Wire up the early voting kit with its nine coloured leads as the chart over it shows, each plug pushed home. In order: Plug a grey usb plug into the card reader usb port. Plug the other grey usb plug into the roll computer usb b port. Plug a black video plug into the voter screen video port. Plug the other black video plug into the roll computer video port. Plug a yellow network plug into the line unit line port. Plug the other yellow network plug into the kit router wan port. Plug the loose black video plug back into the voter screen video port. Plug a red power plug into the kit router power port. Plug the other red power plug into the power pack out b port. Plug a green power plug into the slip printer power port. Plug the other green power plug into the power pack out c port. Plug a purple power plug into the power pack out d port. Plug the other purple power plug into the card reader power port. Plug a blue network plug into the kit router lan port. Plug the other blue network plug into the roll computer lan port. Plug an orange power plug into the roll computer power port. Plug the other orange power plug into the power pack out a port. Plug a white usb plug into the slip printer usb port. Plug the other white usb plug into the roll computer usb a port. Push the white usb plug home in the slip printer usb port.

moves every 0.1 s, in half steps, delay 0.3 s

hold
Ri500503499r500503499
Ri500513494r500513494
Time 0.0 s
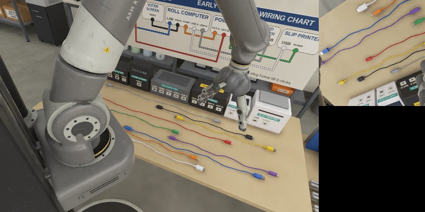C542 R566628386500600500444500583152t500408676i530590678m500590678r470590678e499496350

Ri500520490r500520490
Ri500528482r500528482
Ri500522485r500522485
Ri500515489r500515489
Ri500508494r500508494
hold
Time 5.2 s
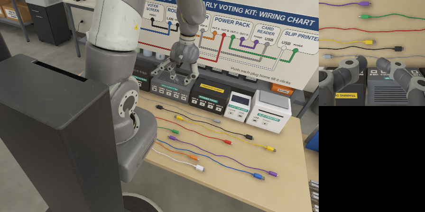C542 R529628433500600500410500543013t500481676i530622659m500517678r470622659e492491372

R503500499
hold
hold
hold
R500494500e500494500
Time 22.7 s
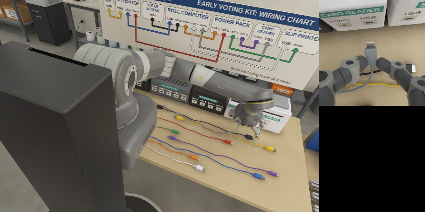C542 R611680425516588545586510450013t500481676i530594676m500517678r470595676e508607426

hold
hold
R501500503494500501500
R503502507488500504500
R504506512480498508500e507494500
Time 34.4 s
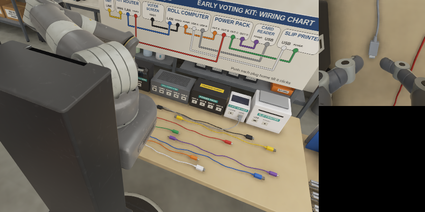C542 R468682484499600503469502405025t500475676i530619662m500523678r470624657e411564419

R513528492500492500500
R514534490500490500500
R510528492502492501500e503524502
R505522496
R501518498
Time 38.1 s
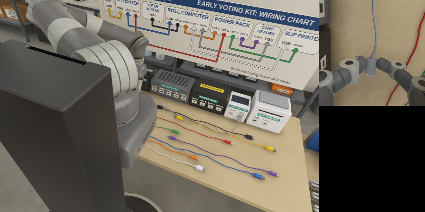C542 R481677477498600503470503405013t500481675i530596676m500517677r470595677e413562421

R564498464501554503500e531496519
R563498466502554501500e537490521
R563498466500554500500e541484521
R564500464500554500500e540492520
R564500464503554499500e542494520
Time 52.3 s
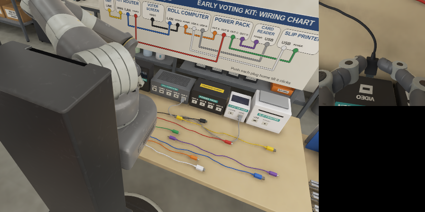C542 R473683486506600507404504529016t500480676i530605672m500519677r470606672e414558421

Re503504502
hold
R501500498
hold
hold
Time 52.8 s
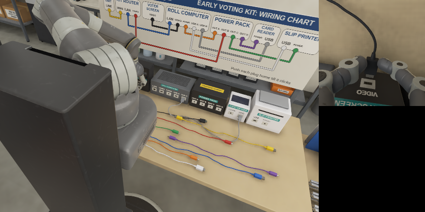C542 R475685491506600508404503528016t500480676i530605672m500519677r470606672e417561424

hold
hold
hold
R501500503
R503500507
R503500509
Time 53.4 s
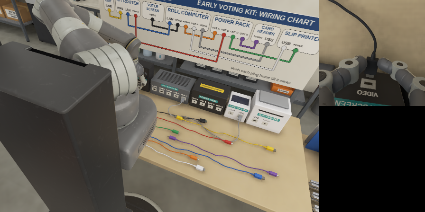C542 R475685491506600508404503528016t500480676i530605672m500519677r470606672e417561424

R504500512501502498500
R506502512
R506500512
R506500512
R505500511
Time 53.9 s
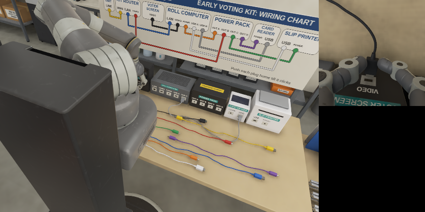C542 R476685493506599508404504529016t500480676i530605672m500519677r470606672e418562424

R502500508502500501500
R503498507
hold
hold
R504500508t500514494m500482493
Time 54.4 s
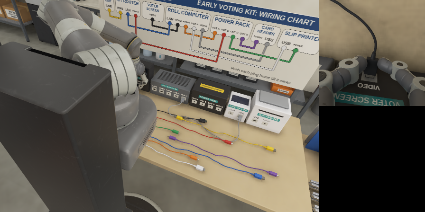C542 R477685495506599509404503529016t500480676i530605672m500519677r470606672e420563426

R505500511503498499500t500521490i500501499m500471487r500503498
R505498513504498498500t500522490m500469486
R506498516507498497500i500499500
R505500518508496496500i500497502
R505498521508496496500i500496502r500502499
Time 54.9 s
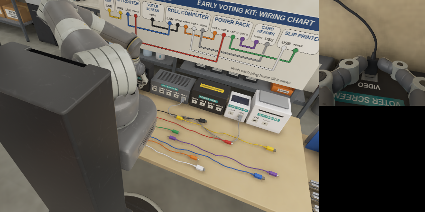C542 R477685496507599510404504528015t500481675i530605672m500519677r470606672e420563426

R507498522508498498500t500520491i500496502m500468485
R506500523
Ri500497501
R505500518504498498500
Ri500497501
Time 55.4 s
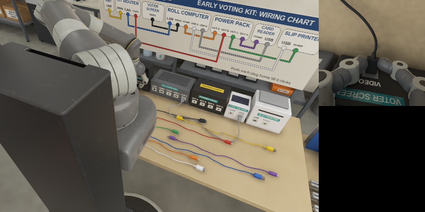C542 R478685497508599515403505526014t500481675i530600674m500519677r470608671e418563425

R505500518i500496501
hold
R503500509503500499500
R502500504500500500500t500515494m500475490
R503502502t500505498i500501500m500491497
Rt500499500m500501500
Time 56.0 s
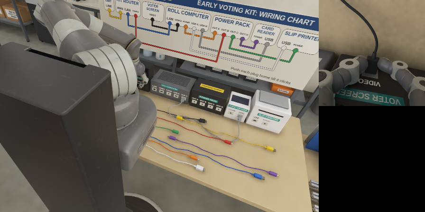C542 R478685497509598515403505525014t500481675i530594676m500519677r470608670e418563424

R501502503t500498500m500502500
Rt500497500m500502500
Rt500497500m500502500
hold
hold
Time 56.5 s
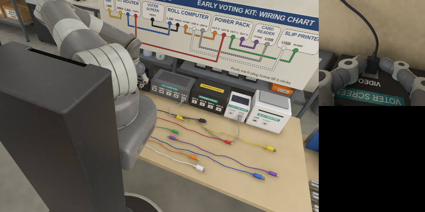C542 R478685497509599515403505525019t500480675i530595676m500522677r470608670e418563424

Rt500497500i500512494r500507495
Ri500519489r500509494
Rt500497501i500523486r500508494
Ri500516489m500501501r500507495
Rt500498501i500511491r500505496
R500498500i500505495r500505496
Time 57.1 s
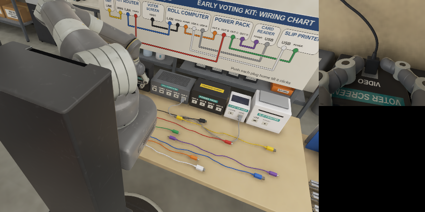C542 R478685497509598515403505525025t500475675i530608669m500523678r470614666e418563424

R499490497i500503497r500507494
R498482492i500503497
R494470481i500503497e481478485
R496462471500496500500i500503497e478470480
R522468457497482501500e494468491
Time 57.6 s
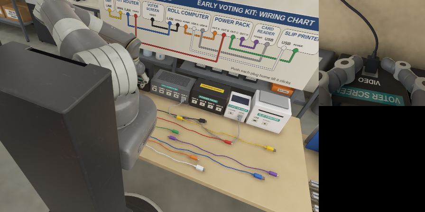C542 R478683496509598515403505525028t500474676i530618663m500525678r470623659e417561424

R555480448494470501500i500505496e518478510
R581492446494460501500i500506495
R592500444493452503500
R596502442492450502500i500505496e555508536
R599502442493448500500i500505496
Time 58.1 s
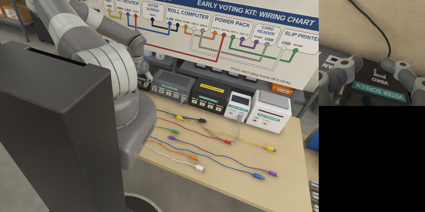C542 R485676486506599514400505508028t500474676i530617664m500525678r470624657e416555422

R596502442494448498500i500505496
R596502442494450498500i500504496
R596502442492450497500e557528527
R597502441492450497500i500502498e556534524
R594502441493450495500e560534522
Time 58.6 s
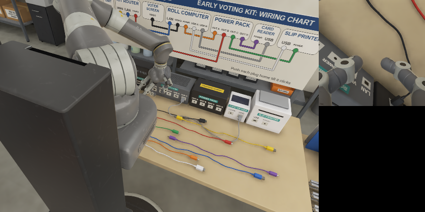C542 R514677468500600509411504455028t500474676i530623659m500525678r470624657e435557433

R594502441495452497500e561534520
R596500442495452497500e561542518
R593504443496452495500e561540513
R592512444496460495500e561540510
R588516449498470496500
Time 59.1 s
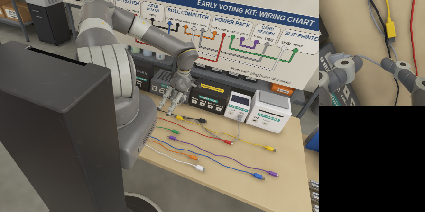C542 R542677452500600503442502418028t500474676i530625657m500525678r470624657e452567439

R571518461499484497500
R548518477499494497500
R523512492
R506504499
hold
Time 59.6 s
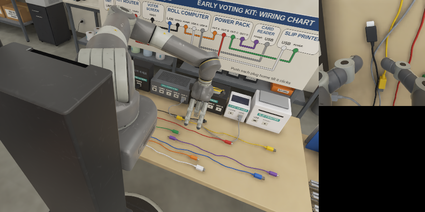C542 R562681441502600501464502407028t500474676i530625657m500525678r470624657e467575441

hold
hold
hold
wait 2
R499498502
hold
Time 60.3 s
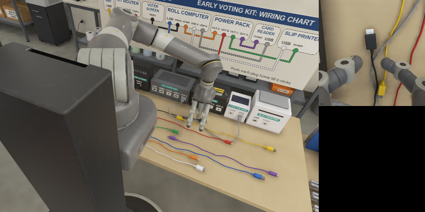C542 R563682440503600501464502407028t500474676i530625657m500525678r470624657e469576441

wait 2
R517506497500502500500
R532514493
R541524490502502501500
R541532490502504501500e545528495
R526532491
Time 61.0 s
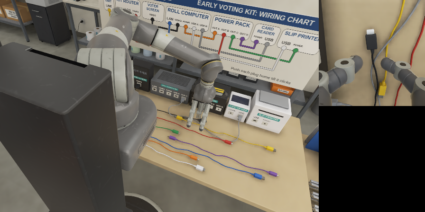C542 R565682440503600501464502407028t500474676i530625657m500525678r470624657e471577441

R509528497
R500524500
R494518501
R487510501
R481506504
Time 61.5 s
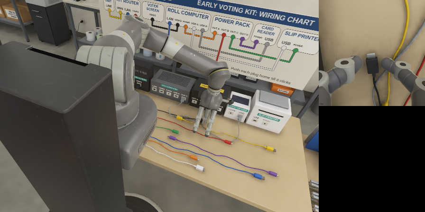C542 R573690438502600501462502408028t500474676i530625657m500525678r470624657e480583440

R477506506
R475506507m500502501
R481506504m500503501
R487506501m500504501
hold
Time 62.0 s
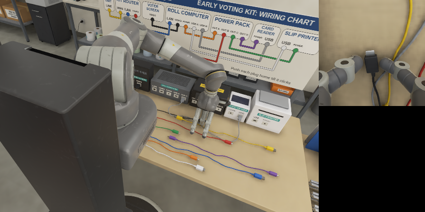C542 R569692439503600502462503408026t500474676i530625657m500522677r470624657e477583440

R496506502
Rm500505502
Rt500499500
Rt500504500m500499501
Rt500505500m500497501
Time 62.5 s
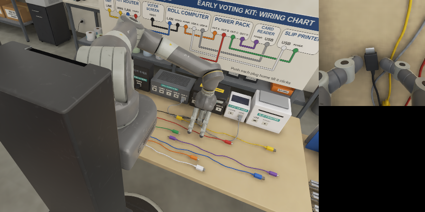C542 R567692439503600502461503408026t500474676i530625657m500523677r470624657e475583440

hold
Rt500505500m500496501
Rt500505500m500496500
Rt500501500m500500501
R499508502t500505498i500498502m500493498r500499501
Rt500509496i500493506m500486495r500495504
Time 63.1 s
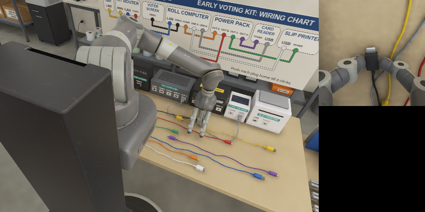C542 R567692439503600501462502408019t500479676i530625657m500521678r470624657e475583440

Rt500512495m500481493r500491507
Ri500493506r500492507
R498506499i500492506m500483494r500492506
Ri500492506r500492506
Ri500492506r500492505
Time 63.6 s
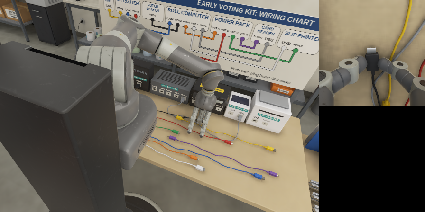C542 R567692439503600502461503408016t500480675i530619662m500519677r470618662e475583440

Ri500492505r500492505
R498502499i500492505r500492505
R500496500i500495503r500492505
R501490503i500494503
R501486506
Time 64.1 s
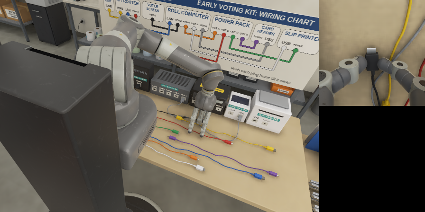C542 R567692439503600502461503408016t500480675i530608670m500519677r470607670e475583440

R502494508
R503506509i500496502
R503512507i500496502
R501512503t500508497i500497501m500487495
R497506501t500503499i500501500m500496499
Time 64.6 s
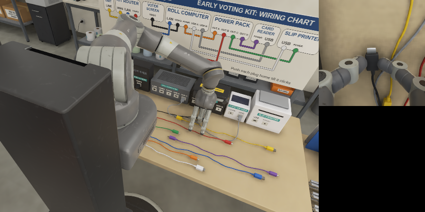C542 R567691440503600501462502408016t500480675i530600674m500519677r470600675e475582441

Rt500499500i500502499m500501500
Rt500498500m500502500
Rt500497500m500503500
Rt500497500m500503500
Rt500497500
Rm500503500
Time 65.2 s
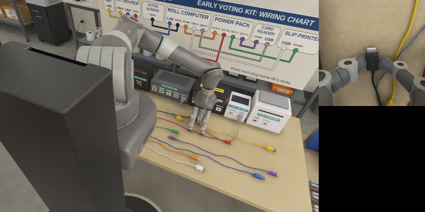C542 R567692441503600501462502408019t500479675i530600674m500521677r470600675e475583441

Rt500497500
hold
Rm500502501
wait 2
R494502501500504500500t500500501
R490502500500508500500t500501500e486504500
R487504501501508498500
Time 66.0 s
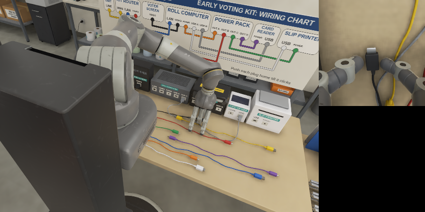C542 R567692441503600501462502408026t500475675i530600674m500524677r470600675e475583441

R487506501
R492506502t500501500m500501501
hold
hold
Rt500504500i500525483m500497501r500524483
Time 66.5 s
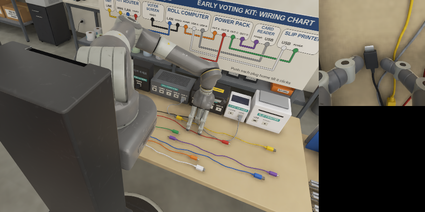C542 R565692441503600501457502410025t500475675i530600674m500523677r470600674e473583441

hold
hold
Rt500504501m500496501
hold
Rt500501500m500498500
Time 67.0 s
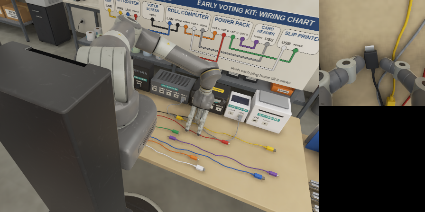C542 R565692441503600501457502410022t500477675i530617663m500522677r470617664e473583441

Rt500507498i500497502m500489497r500498501
Rt500511496i500493506m500482494r500494505
Rt500512495i500493506m500481493r500492506
Ri500492506r500492506
Ri500492506r500492506
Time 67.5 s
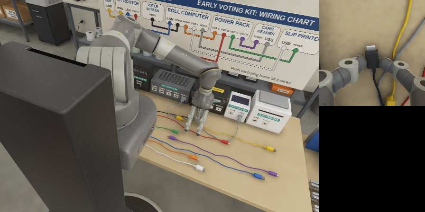C542 R565692441503600501457502410018t500480676i530624658m500521678r470624658e472583441

Ri500492506r500492505
Ri500492505r500492505
R500500500i500492505r500492505
Ri500492505r500492505
Ri500492505r500492505
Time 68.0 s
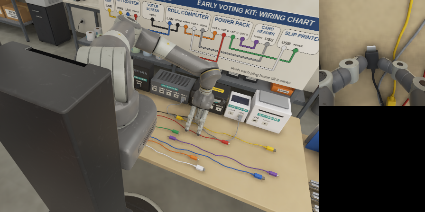C542 R565692442503600501457503410016t500480675i530613667m500519677r470612667e472583441

Rr500491504
Rt500507498i500498501m500490497r500497502
Rt500501500i500503498m500498500r500503498
Rt500499500i500505497m500501500r500506497
Rt500498500m500502500
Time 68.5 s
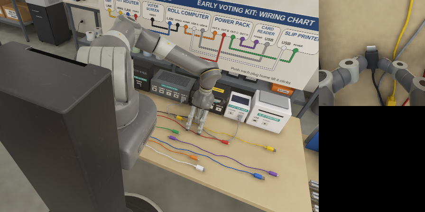C542 R565692442503600501457503410016t500480675i530601674m500519677r470600674e472583441

Rt500497500i500502499m500504500
Rt500497500
Rt500497500m500503500
Rt500497499m500503500
hold
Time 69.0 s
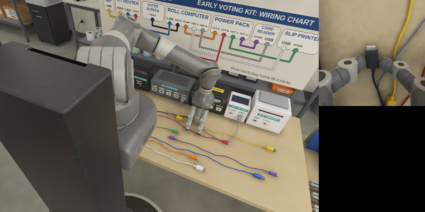C542 R565692442503600501457502410020t500478676i530605672m500521678r470604672e472583441

hold
Rt500500501m500502500
Rt500501500
hold
hold
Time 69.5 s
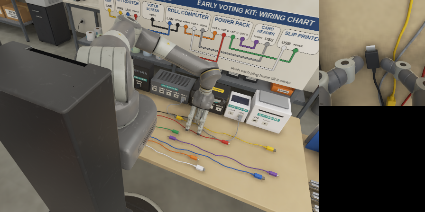C542 R565692442503600501457502410027t500475676i530605672m500525677r470604672e472583441

hold
Rm500501501
R501500498
Rm500500501
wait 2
R500494500
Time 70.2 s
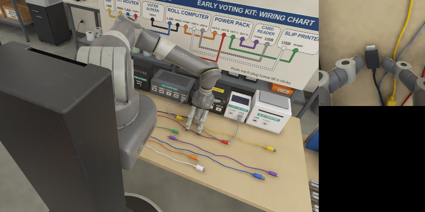C542 R565692441503600501457502410026t500475675i530605672m500525677r470604672e473583441

R497486501
R492468497t500498500i500507495m500499500r500508495
R488454496500502500500i500513491r500514491
R488460504i500514490r500515490
R490474508499502502500i500513490r500512491
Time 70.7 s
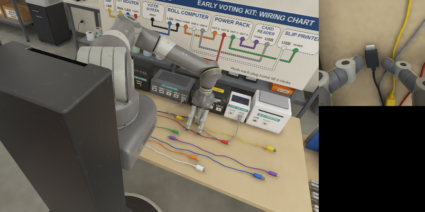C542 R565691441503600501457503410026t500475675i530605672m500525678r470604672e472582441

R494486508i500508493r500508493
Ri500506495
R500500500500500500500m500501500r500503497
hold
R501502498r500501499
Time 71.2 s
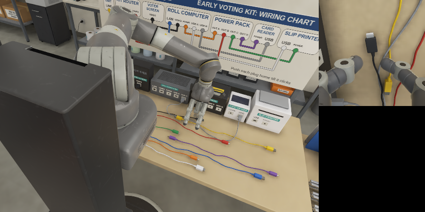C542 R562682442503600501456502410027t500474675i530621660m500524678r470621660e469575441

R502510497
R503518495500498500500
R505528496500496500500
R507534497500496500500e507530497
R505530496
